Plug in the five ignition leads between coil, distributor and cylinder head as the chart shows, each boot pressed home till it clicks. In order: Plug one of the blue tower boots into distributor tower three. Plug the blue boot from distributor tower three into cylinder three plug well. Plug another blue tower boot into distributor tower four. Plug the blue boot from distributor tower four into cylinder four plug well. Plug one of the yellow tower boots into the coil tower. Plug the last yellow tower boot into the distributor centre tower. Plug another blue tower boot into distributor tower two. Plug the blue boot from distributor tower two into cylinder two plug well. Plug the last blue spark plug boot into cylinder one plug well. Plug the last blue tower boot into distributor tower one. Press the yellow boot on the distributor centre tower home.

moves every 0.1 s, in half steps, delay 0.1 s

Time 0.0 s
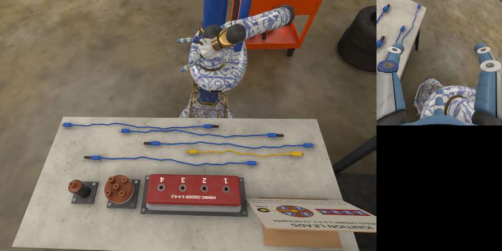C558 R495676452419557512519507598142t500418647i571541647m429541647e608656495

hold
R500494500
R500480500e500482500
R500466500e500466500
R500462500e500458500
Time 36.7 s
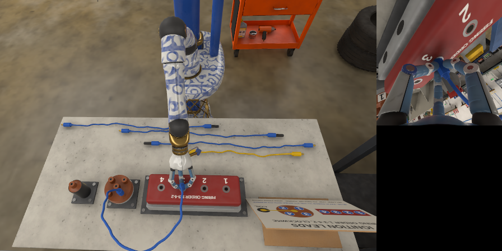C558 R488719317500581441518442420013t500491643i515509645m484506644e485618418

hold
hold
hold
R498496499t500510494i481490489m519493489
R500496500500500500500t500501499i498499499m502499499
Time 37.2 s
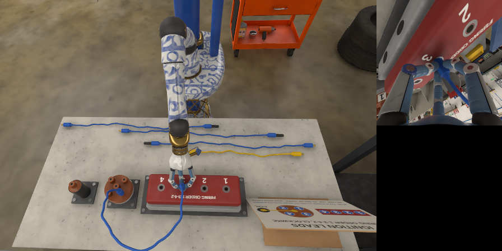C558 R488719317500581441518442420013t500491643i515509645m484506645e485617418

Rt500499500i501500500m499500500
R499498502t500499500i501501500m499501500
R501492506t500499500i501501500m499501500
R502484511t500498500m499502500
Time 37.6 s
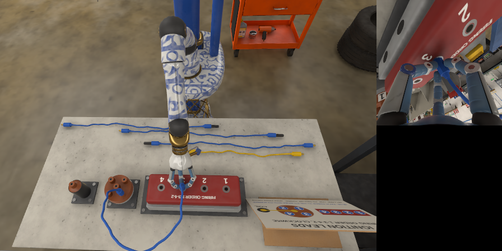C558 R488718317500581441518442420018t500488643i518510645m482506645e485617419

R509474524t500489501i507505500m493506500
R521468536502504497500t500481503i512508501m486511501
R545470544510514490500t500478503i515509501m483513501e519470532
R565476547518522483500i510506501m490508501e528476526
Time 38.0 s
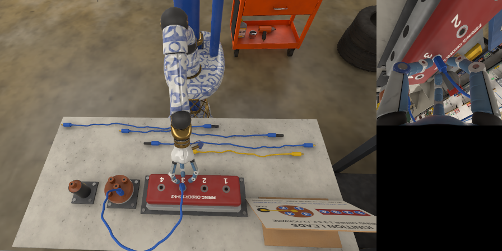C558 R493712324501582443513444418049t500470646i528516646m470516646e487611425

R576486545522526481500t500492500m496503500
R585494544523526480500
R587500541523526480500t500498500
R586504535520526480500
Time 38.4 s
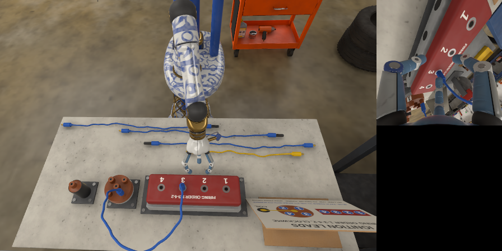C558 R510710334503590456489456411061t500462646i533519647m466519646e495608428

R587506533520526480500
R587508533523526480500
R585510534523526480500
R586512532520526480500
